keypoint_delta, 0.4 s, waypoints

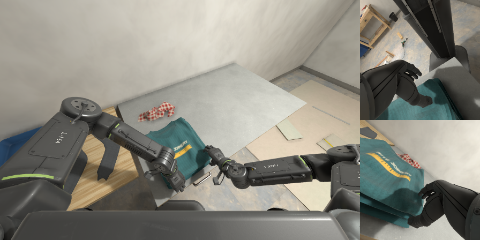R 146 622 235, -15 96 24, -35 -28 89, 56, tips 12 5 104, 17 74 105, 3 73 105, -10 73 103, -23 75 92. L -35 622 118, -16 96 24, -63 -28 73, 55, tips 13 -5 105, 17 -73 106, 3 -73 105, -10 -74 102, -23 -75 91. Base. Head 0 52. Camera 1500, 0 79 61, 100 0 0

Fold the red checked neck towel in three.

R516393528527495457521522469t500500500i500500500m500500500r500500500l501500500 L471391509505524450544495473t500500500i500500500m500500500r500500500l500500500
